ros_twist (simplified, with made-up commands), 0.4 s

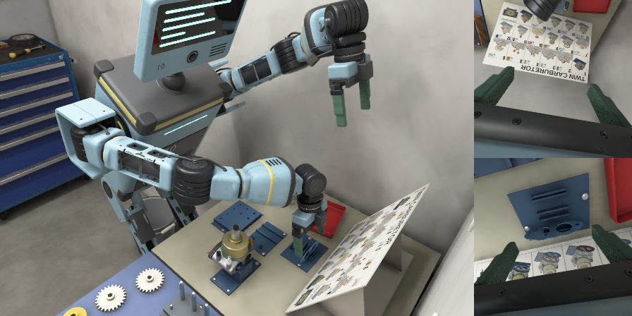R 608 76 65, 19 0 -98, 0 100 0, 110. L 623 125 471, 32 0 -95, 0 100 0, 110. Base. Camera 894 -598 833, -54 62 -57, 74 67 3

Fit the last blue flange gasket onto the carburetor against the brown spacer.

right_twist: {linear: {x: 0.000, y: 0.000, z: -0.035}, angular: {x: 0.00, y: 0.00, z: 0.00}}
right_gripper: {position: 0.110}
left_twist: {linear: {x: 0.000, y: 0.000, z: 0.000}, angular: {x: 0.00, y: 0.00, z: 0.00}}
left_gripper: {position: 0.110}
cmd_vel: {linear: {x: 0.000, y: 0.000}, angular: {z: 0.000}}
